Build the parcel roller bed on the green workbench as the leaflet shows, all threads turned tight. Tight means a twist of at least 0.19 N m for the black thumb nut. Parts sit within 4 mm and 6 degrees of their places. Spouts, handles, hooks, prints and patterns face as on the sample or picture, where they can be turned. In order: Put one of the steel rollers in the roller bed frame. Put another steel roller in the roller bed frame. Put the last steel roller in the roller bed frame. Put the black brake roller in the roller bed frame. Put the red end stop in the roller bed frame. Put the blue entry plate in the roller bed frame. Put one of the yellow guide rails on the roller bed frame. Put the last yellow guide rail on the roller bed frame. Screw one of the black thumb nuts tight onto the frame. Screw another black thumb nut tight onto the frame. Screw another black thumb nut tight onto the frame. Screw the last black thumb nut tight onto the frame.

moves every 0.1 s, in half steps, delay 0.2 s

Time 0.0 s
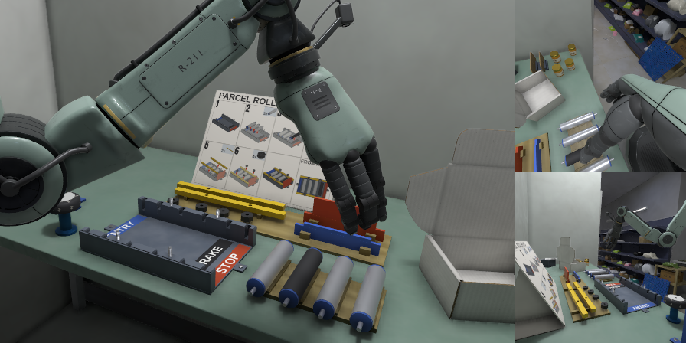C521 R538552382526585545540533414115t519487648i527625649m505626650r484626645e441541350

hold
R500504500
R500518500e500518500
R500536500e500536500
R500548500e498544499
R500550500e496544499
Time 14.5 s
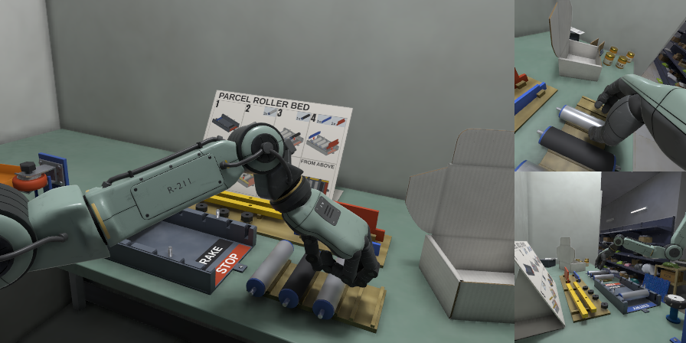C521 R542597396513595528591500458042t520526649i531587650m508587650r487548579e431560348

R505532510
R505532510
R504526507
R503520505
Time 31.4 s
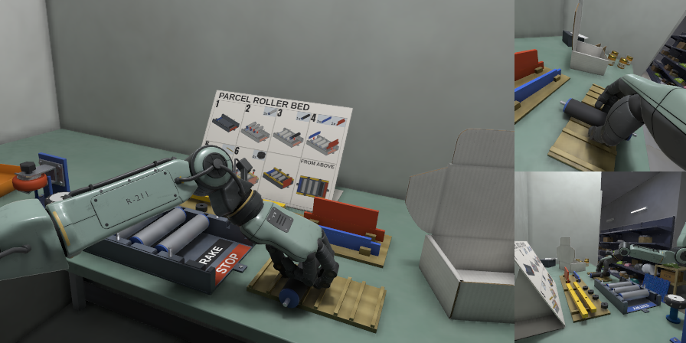C521 R530607405525594523590487459042t520526649i530587650m508586650r487548580e420564347

Rt500503500i500496500m500496500
Rt500507500i500495500m500495500
Rt500505500i500494500m500495500
Rt500504500i500494500m500495500
Rt499500500i500499500m500499500
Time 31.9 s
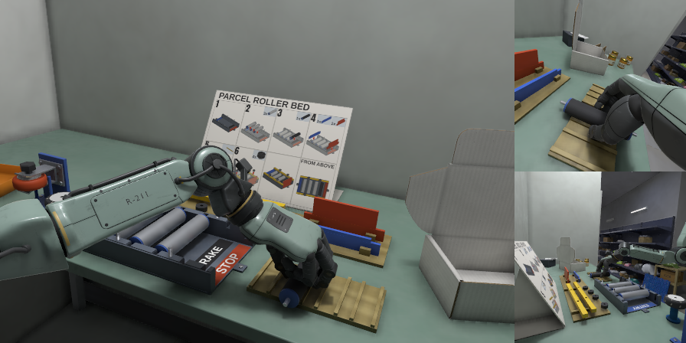C521 R530607405524594523590487459033t520530649i530582650m508582650r487548580e420564347

Rt501515496i499493498m500493497r500500498
Rt503531490i498487495m500487494r500500496
Rt504539485i498482494m499483492
R500488500t504537486m499483493r500500496
R498466501t504538485i498481494m499482493r500500497
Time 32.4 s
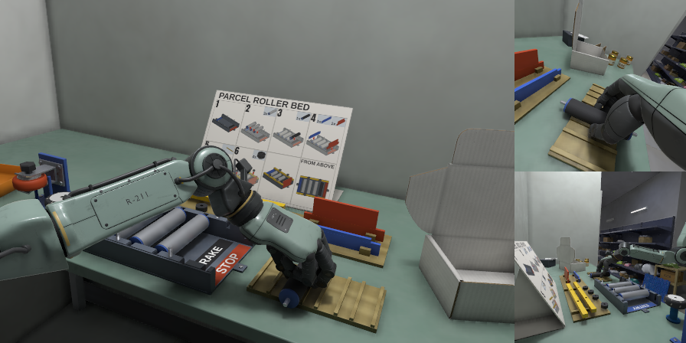C521 R530607405524594523590487459029t520532648i530580649m508580649r487548577e420564347

R481450509t504537486r500500497
R456444520501500502500t504535487i498482495m499483493r500501497
R434456532503500505500t503533488i498483495m499484494r500501497
R421472539503500509500t503531489i498484495m499485494r500501497
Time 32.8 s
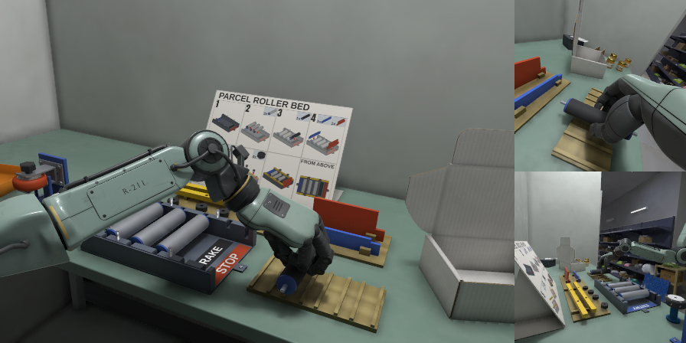C521 R525598407524594523590487459029t520532648i530580650m508580649r487549573e418564347

R414488541503500511500t503529491i499485496m500486495r500501497
R414494543505500512500t503528491i499486496
R414496541505500510500t503527491m500487495r500501498
R416496541505498510500t503526492i498487496m499487495r500502499
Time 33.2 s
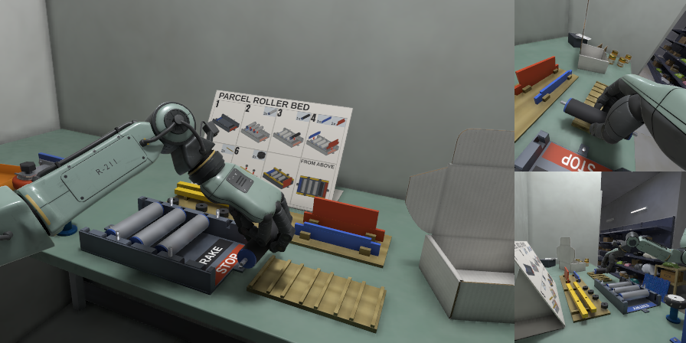C521 R507594415518595526591495458029t520532648i531580650m509580650r487550569e413565347

R422500537505498510500t502525492
R434504532503500509500t502526492
R451514523502500507500
R473522515t503528491i498486496
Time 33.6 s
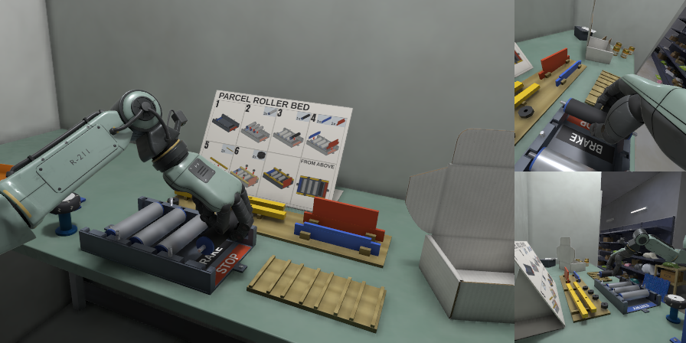C521 R490594423512595529591502458029t520532648i531580650m508580650r487552568e409566347

R488520507
R495510503
hold
hold
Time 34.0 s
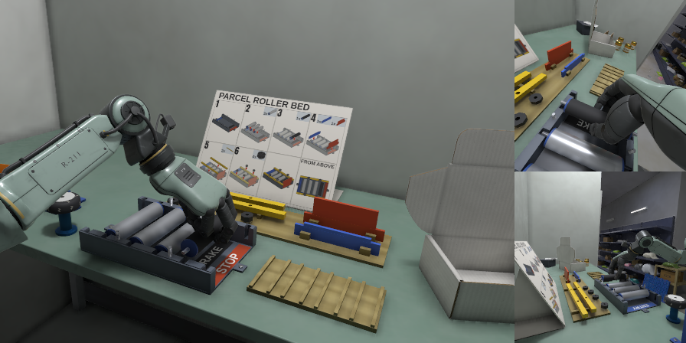C521 R486598425510595529591503458029t520532648i530580650m508580650r487552568e408566346

Rt503529491m499486495
R500502500
R498510499502500501500
R498518499
R500520500
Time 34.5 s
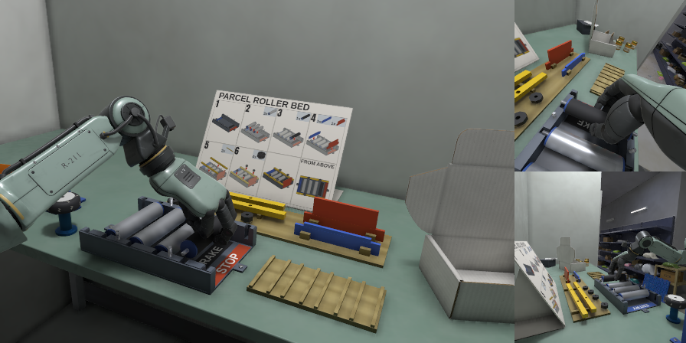C521 R486599425510595530591504459029t520532648i530580650m508580650r487552568e407566346

R500516500
R500514500
R500514500
R500510500
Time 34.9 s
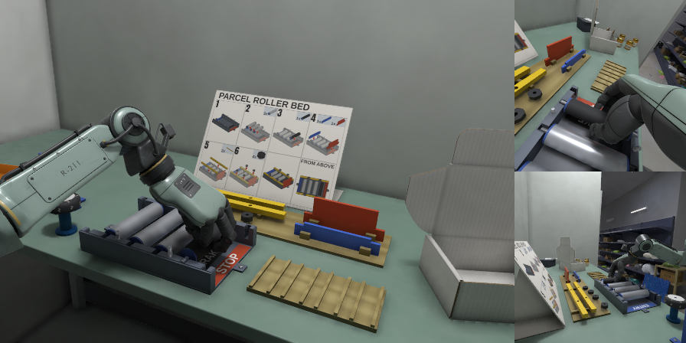C521 R486603425510595530591504458029t520532648i530580650m508580650r487552568e407566345

R500506500
hold
hold
Rt502521494i499489497m500490496
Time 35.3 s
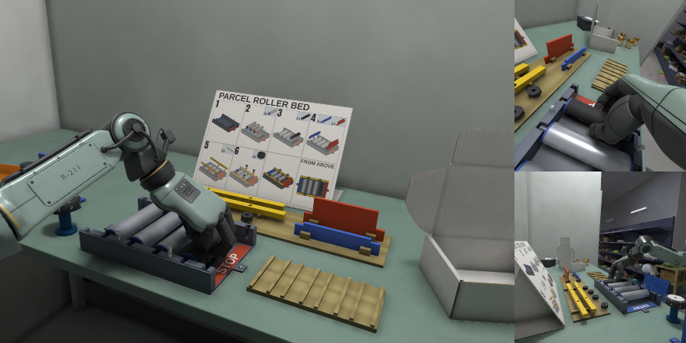C521 R486605425510595530591504459029t520532648i530581650m508580650r487552568e407566345

Rt501507498i500496499m500496499
Rt500499500i500501500m500501500
hold
Ri500501500m500501500
R501496498t500500499i500501500m500501500
R502476494t500498500i500503500m500503500
R506456494500498500500t500495500i500505500m500505500r500498503
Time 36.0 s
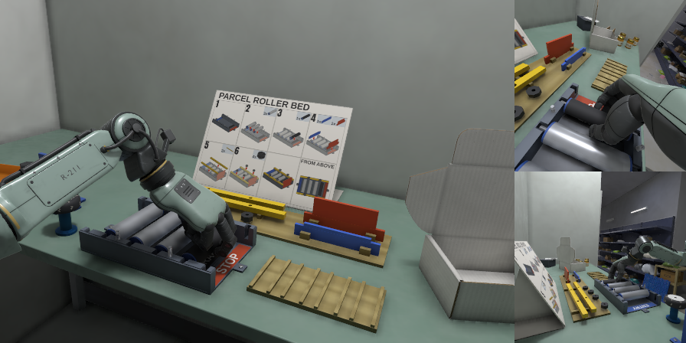C521 R486605425510595530591504459034t520529649i530582650m508582650r487552568e407566344

R526450504498492499500t500496500i500503500m500503500r500499506
R545456516494484500500t500498500r500499506
R553470525492474500500r500499506
R550484528490468499500r500498505
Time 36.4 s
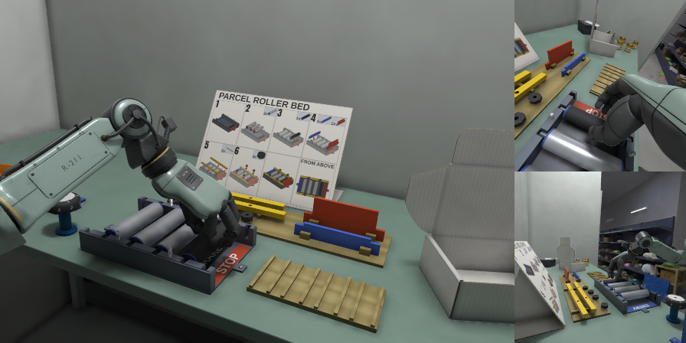C521 R490596425509595530593503462042t520525648i530587650m508586650r487551572e410565348

R546490527490466497500r500498505
R544490526490464497500r500499503
R545492524490464497500
R546492527491466495500
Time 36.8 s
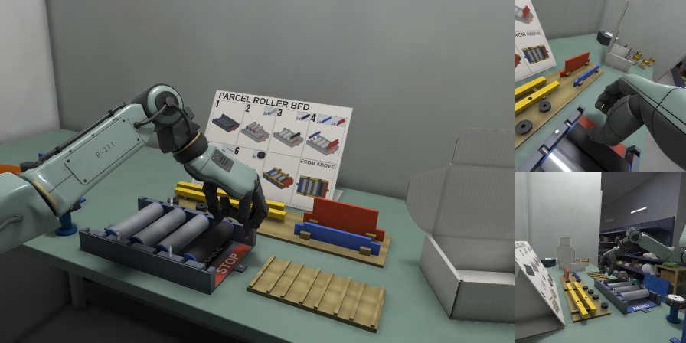C521 R500592431503597524599500486042t520525648i530587650m508586650r487548579e417563354

R546492529491466495500
R544492526492464493500
R542492526492464493500
R542492526494466494500
